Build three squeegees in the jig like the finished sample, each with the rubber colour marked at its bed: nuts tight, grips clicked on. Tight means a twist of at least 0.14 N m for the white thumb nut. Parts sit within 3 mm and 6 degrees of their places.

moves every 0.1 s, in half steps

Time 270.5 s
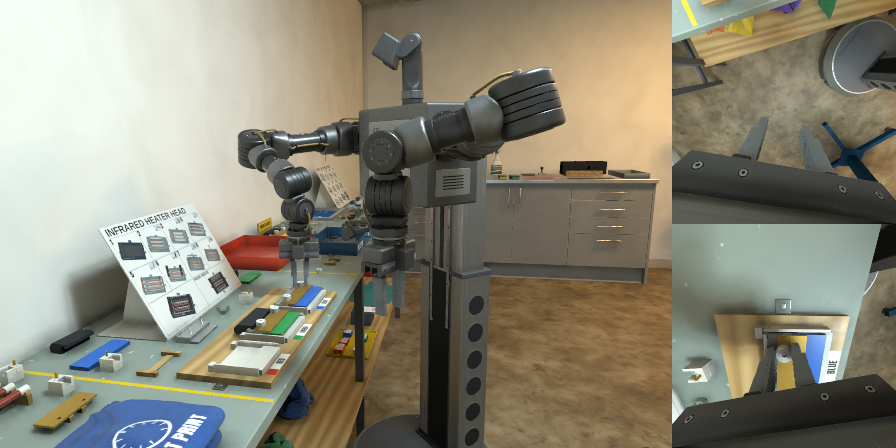C511 R473608568500600500600500499021e437511609 L526585457500600500566500576044e580493442

hold
hold
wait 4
R500496500
hold
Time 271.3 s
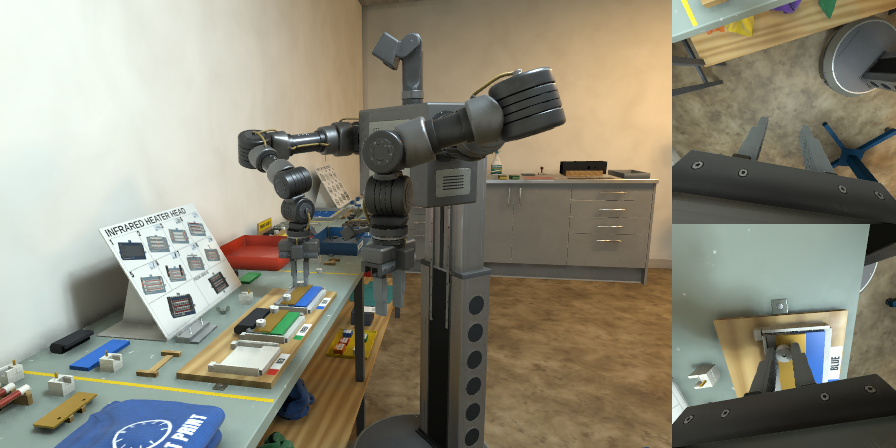C511 R473608568500600500600500493020e437511609 L526585457500600500566500576044e580493442

hold
hold
R500498500500514500500
R500498500500528500500
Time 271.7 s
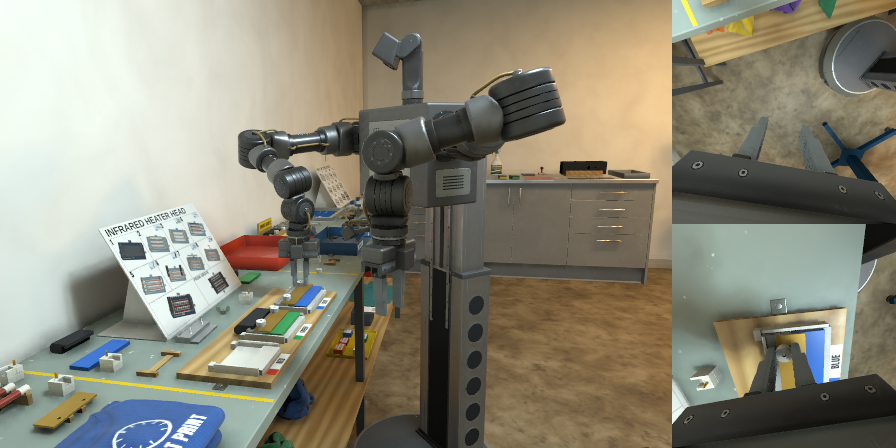C511 R473607568500600501599500487020e437511609 L526585457500600500566500576044e580493442

R499498502500536500500
R499498502499534502500
R500500500500498500500
R500500500
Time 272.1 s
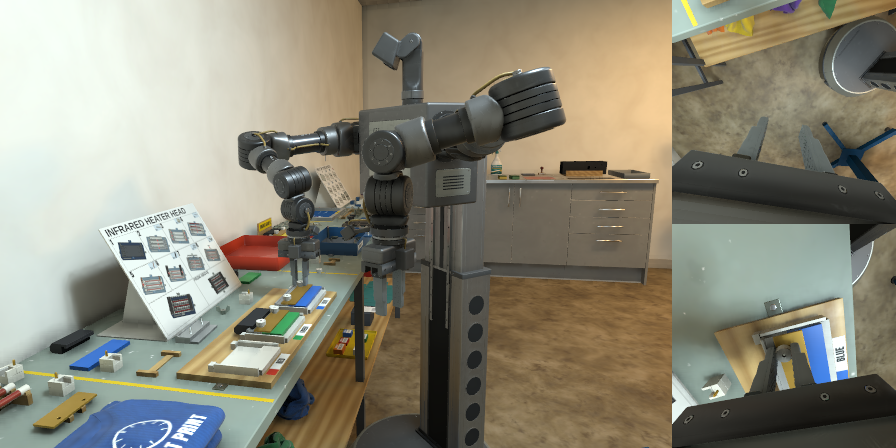C511 R473607568500600501597500477020e437512609 L526585457500600500566500576044e580493442

hold
hold
hold
R502498501500498500514
hold
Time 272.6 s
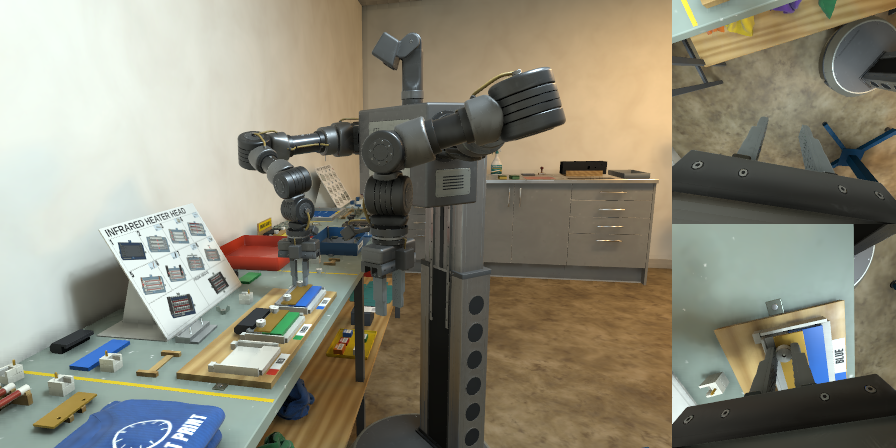C511 R473607568500600500598500478027e437512609 L526585457500600500566500576044e580493442

hold
R500500500
hold
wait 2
R499476502500498500500
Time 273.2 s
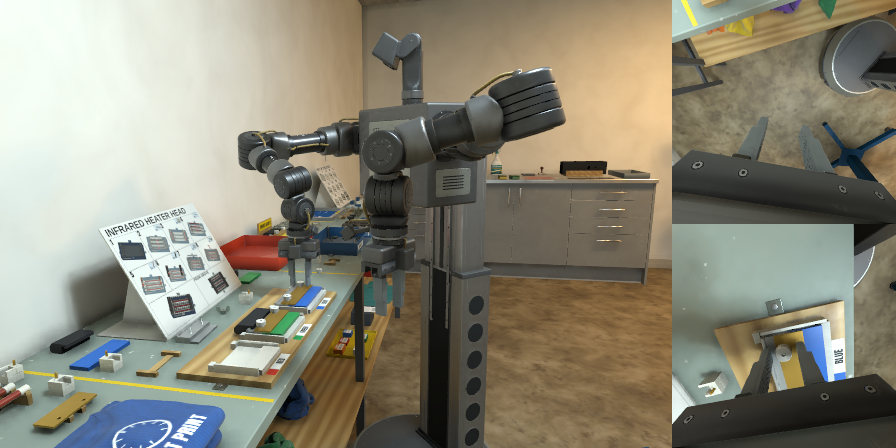C511 R473607568500600500598500479034e437512609 L526585457500600500566500576044e580493442

R499444502500492500528e496446498
R484434519501476503500e491428515
R464446543500454504500e483432541
R443468564500440504500e474458569
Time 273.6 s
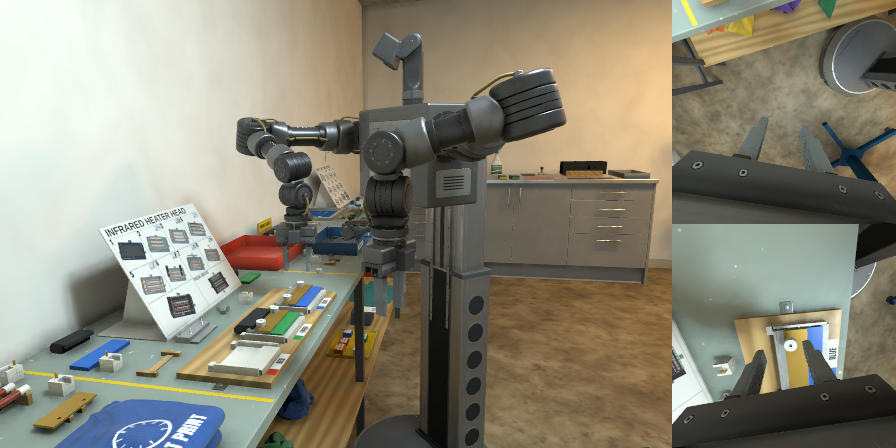C511 R470596572498600500600502496058e435500613 L526585457500600500566500576044e580493442

R432486574499432506500e471474584
R429498579498428508500
R430500578498426510500
R434500575496428509500
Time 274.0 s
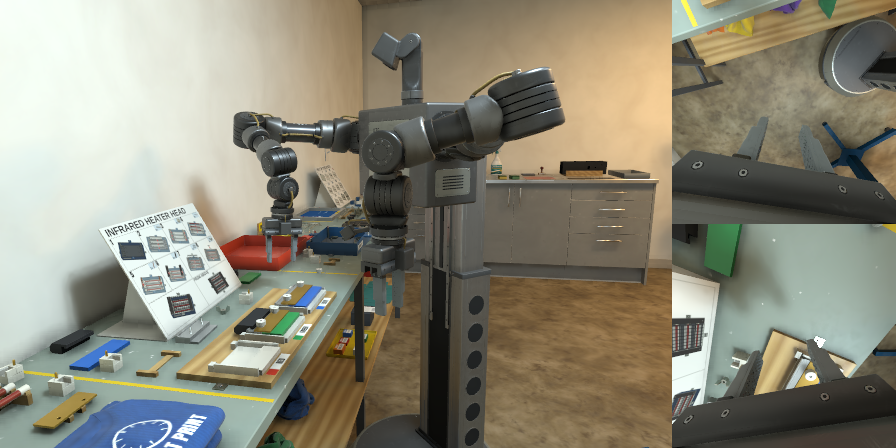C511 R455595588493600497589508544062e429496633 L526585457500600500566500576044e580493442

R433500577497428507500
R434498575495428506500
R433500577493428506500e505502644
R431500576491428505500e517502643
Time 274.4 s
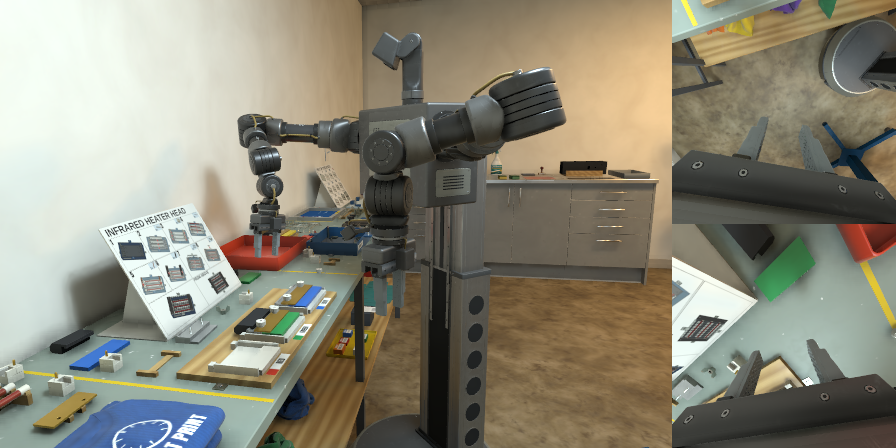C511 R442595603492599489555513582062e428497661 L526585457500600500565500576044e580493442

R430500573491428505500
R416500566494442504500
R397498553496462503500
R384498540497480501500
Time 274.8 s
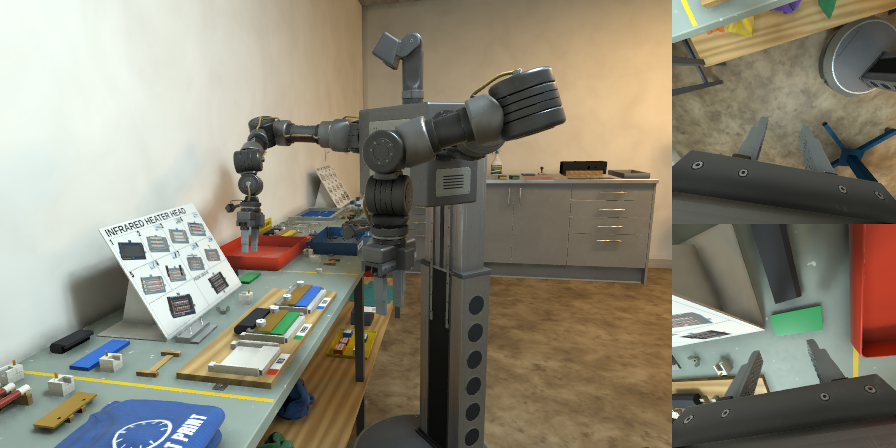C511 R424594617496598482519519596062e433498683 L526584457500600500565500576044e580493442

R376500532
R387518524e493504481
R412542518e489518468
R446554512502500501500
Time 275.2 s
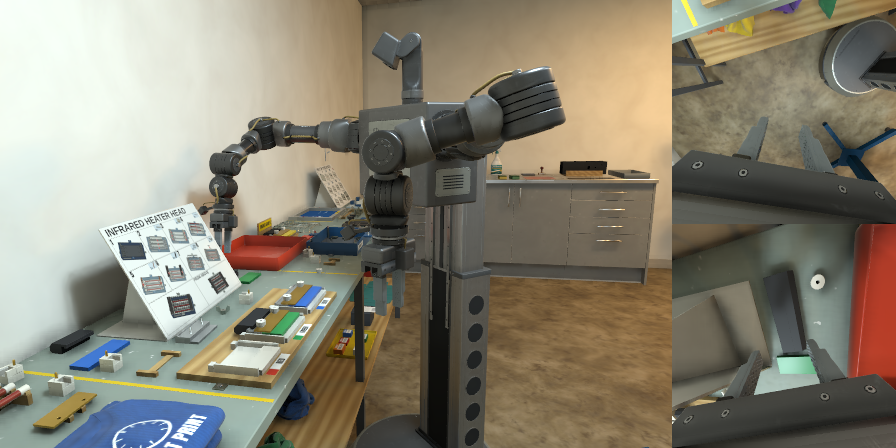C511 R402598623497598481515519597062e432500682 L526585457500600500566500576044e580493442

R478550505
R496532500
hold
hold
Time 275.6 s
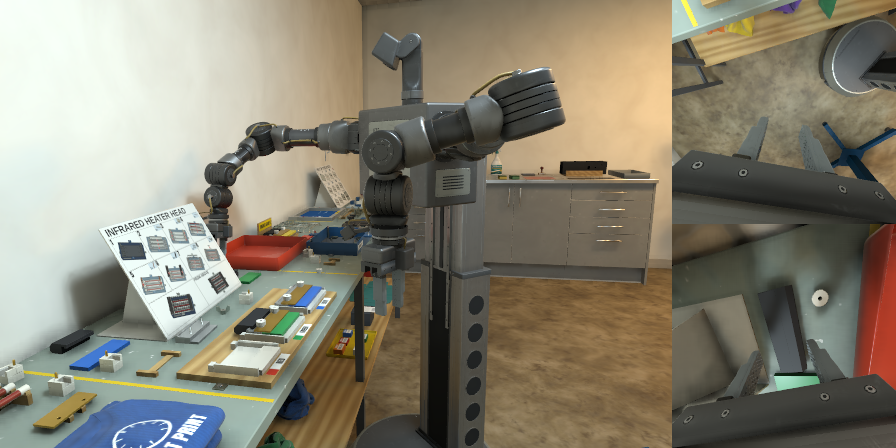C511 R399605623497598481515519597062e431504679 L526585457500600500566500576044e580493442

hold
hold
hold
R501502498
hold
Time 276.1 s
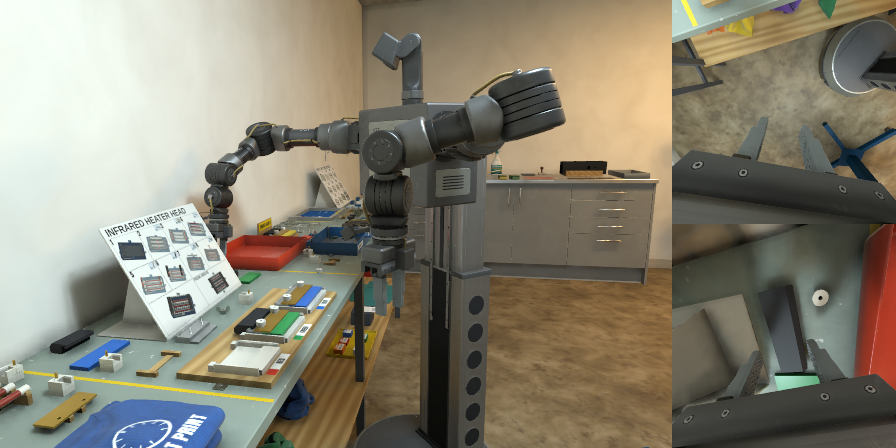C511 R399605623497598482515519597062e431504679 L526585457500600500566500576044e580493442

hold
hold
R517516497500498500500
R531532495498498499500
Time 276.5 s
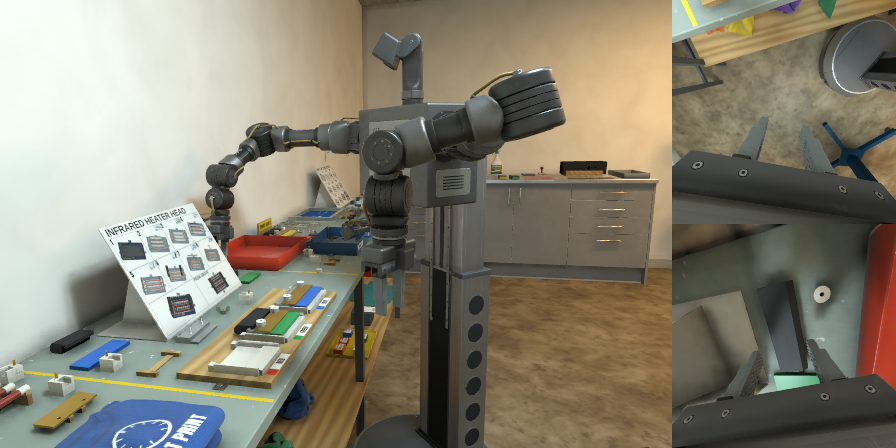C511 R401608622497598481514519597062e431505679 L526585457500600500566500576044e580493442

R526542497
R510540498
R502528501
R500512500
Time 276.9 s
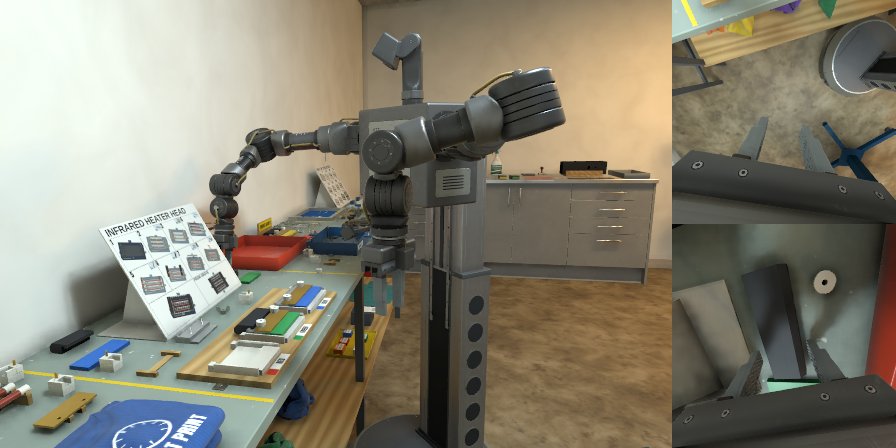C511 R403614622498598481514519597062e431510679 L526585457500600500566500576044e580493442

hold
hold
R500498500500500500477
hold
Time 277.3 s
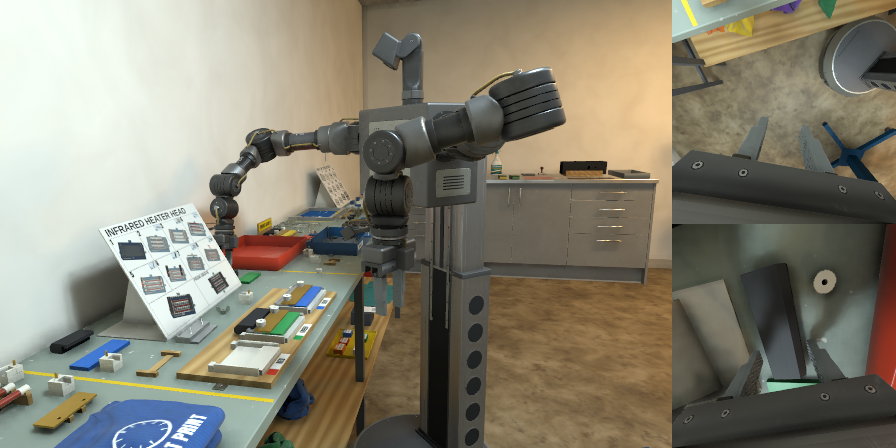C511 R403614622497598481514519597062e431510679 L526585457500600500566500576044e580493442

hold
hold
hold
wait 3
R502466501
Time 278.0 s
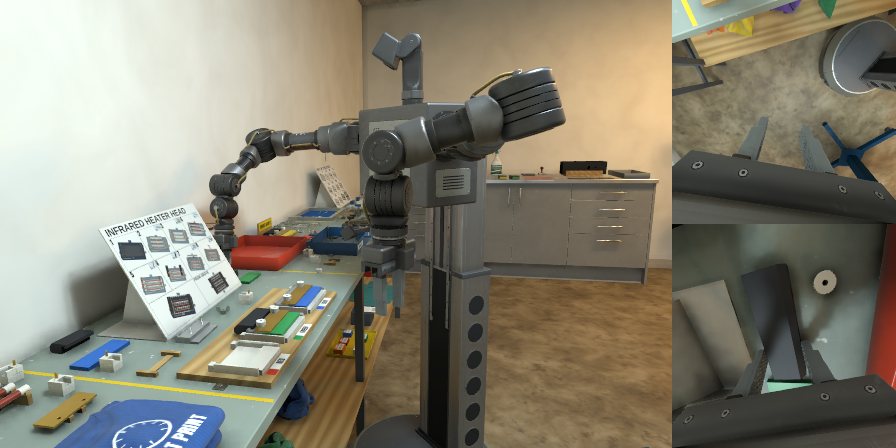C511 R403614622498598481514519597048e431510678 L526585457500600500566500576044e580493442

R504430500
R523406493
R552404489e511440527
R588436482
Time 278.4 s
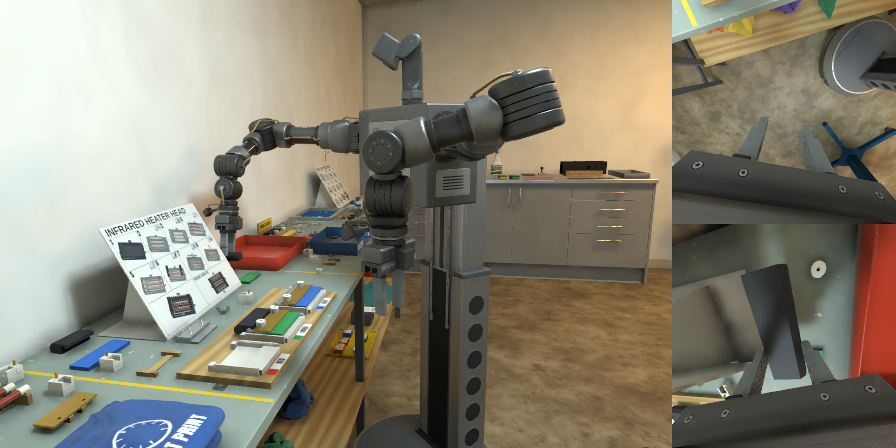C511 R410596621497598481514520597048e433500684 L526585457500600500566500576044e580493442

R616472475
R626496471
R629500470
R630500468500498500500e486502460
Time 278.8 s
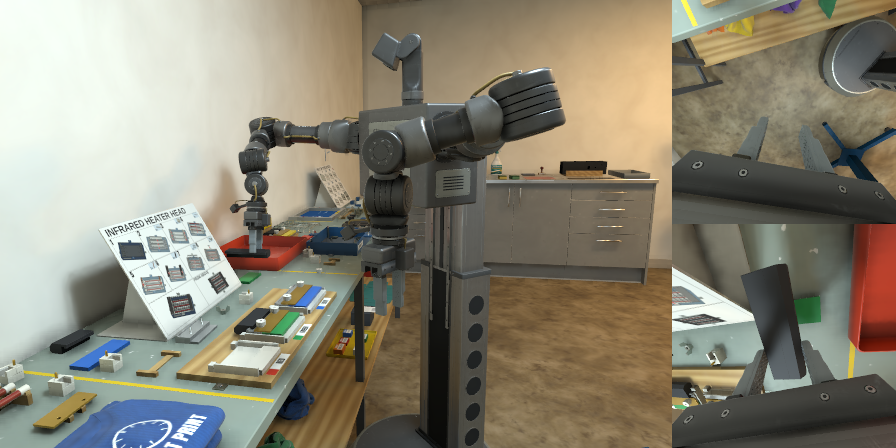C511 R436595615497598481514519597048e433499684 L526584457500600500565500576044e580493442

R627500465500492500500e480498435
R603498447501472498500
R574498427501452498500
R545500415501436498500
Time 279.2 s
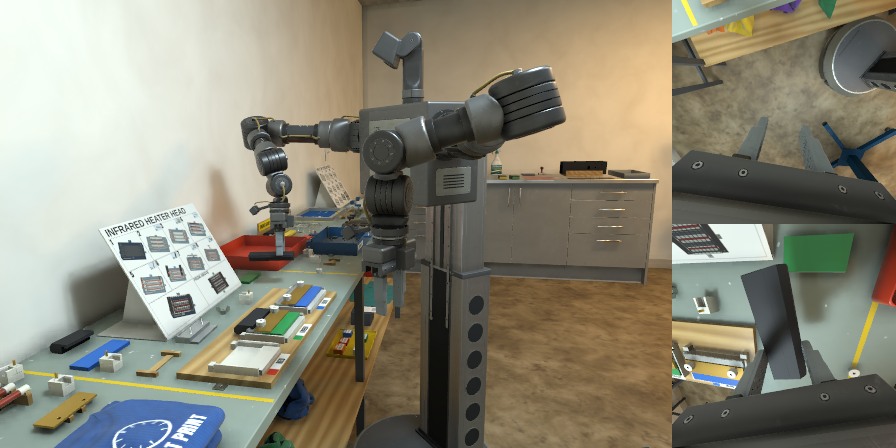C511 R455595603502598481491519598048e428499667 L526585457500600500565500576044e580492442

R524500412500428500500
R515500412498426499500e498494406
R515500412500426500500
R514498414499426502500
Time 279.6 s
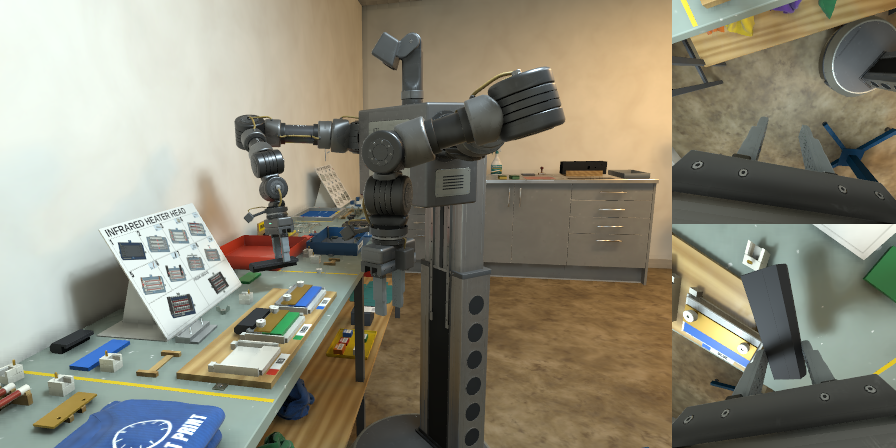C511 R459595584511598485442519580048e427498646 L526584457500600500566500576044e580493442

R515496412499426502500
R514498414498426499500
R512504419500430500500
R508528437500438500500
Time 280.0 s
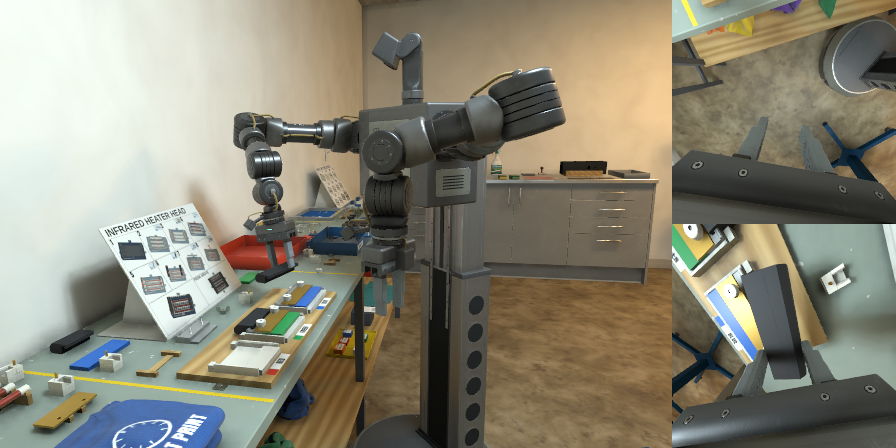C511 R461595567517598493411519541048e431498626 L526585457500600500566500576044e580493442

R507550457499450502500e523522429
R503554479497468501500
R501544494497484501500
R499524502
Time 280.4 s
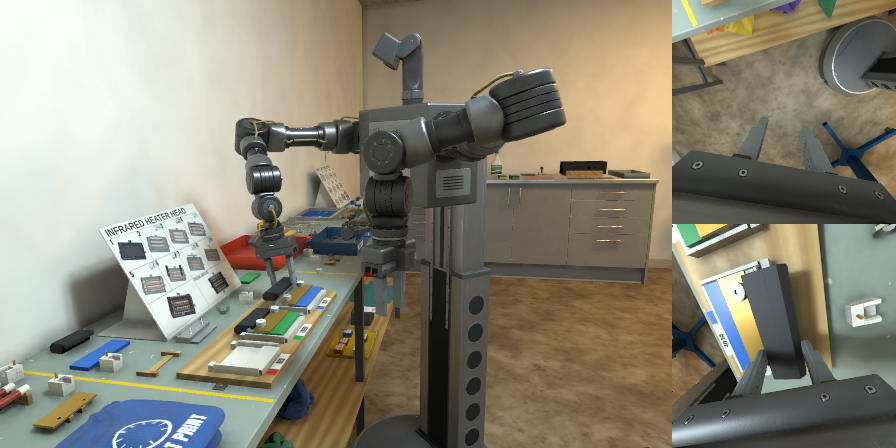C511 R462606563518598496404519522048e434503616 L526585457500600500566500576044e580493442

hold
R499500502500500500500
hold
R500498500
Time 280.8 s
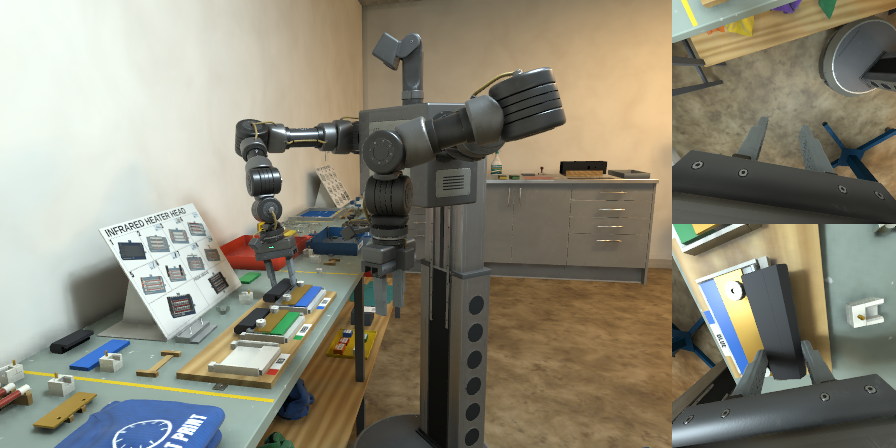C511 R462606563518598496404519522048e434504616 L526585457500600500566500576044e580493442

R500500500498500499500
R500502500495500496500
R500504500494500495500
hold
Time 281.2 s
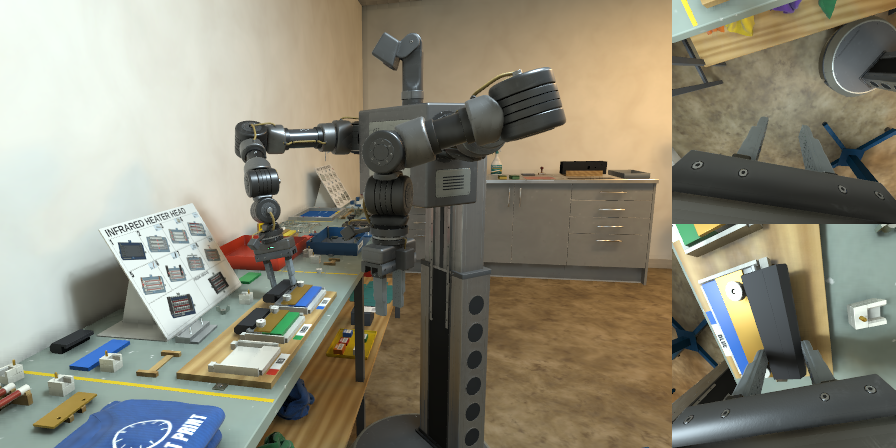C511 R462607563521598493405522521048e433505618 L526585457500600500566500576044e580493442

R500502500
R500506500
R500510500
R502510501
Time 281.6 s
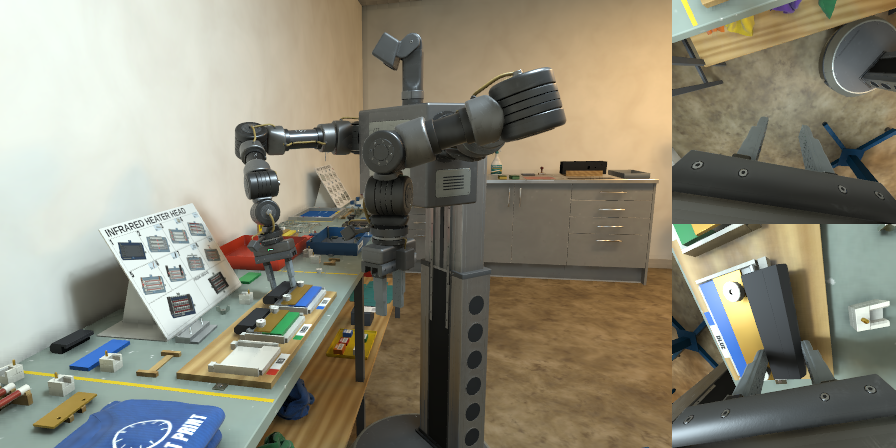C511 R462608563521598493405522521048e433506618 L526585457500600500566500576044e580493442

R502508501
R500506500
R500506500
R499506502
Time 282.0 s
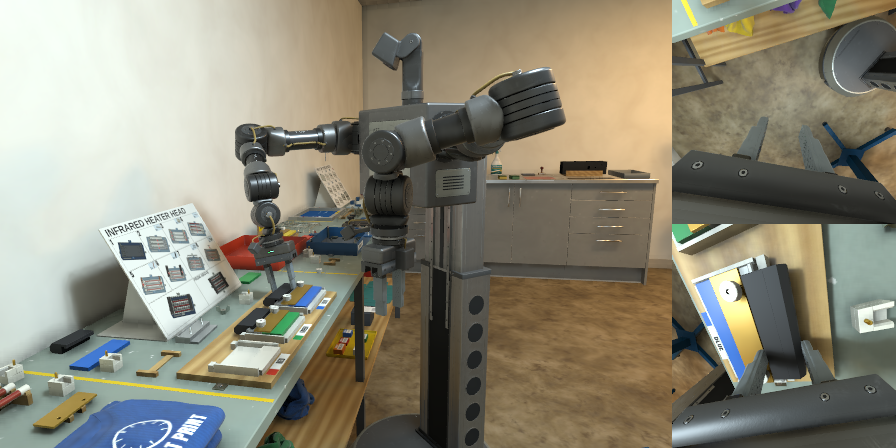C511 R462609563521598493405522521048e433507618 L526585457500600500566500576044e580493442

R499506502
R499508502
R500500500
hold
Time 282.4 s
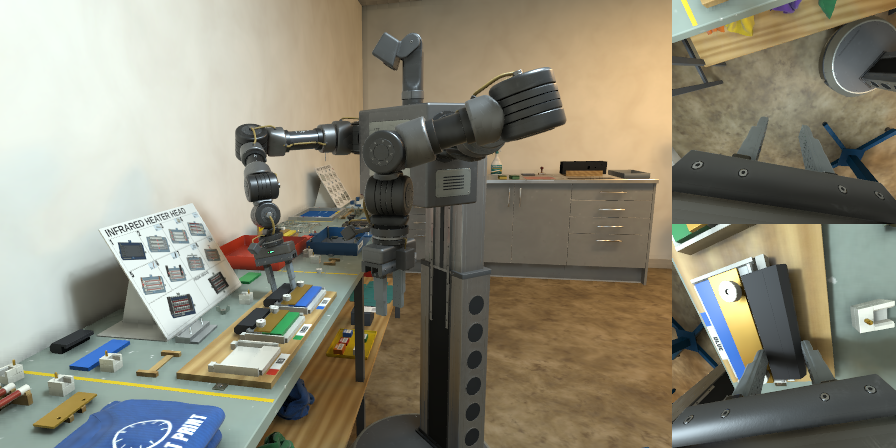C511 R462609563521598493405522521048e433507617 L526585457500600500566500576044e580493442

hold
hold
hold
hold
R499500502498500499514 L484502501500484500536
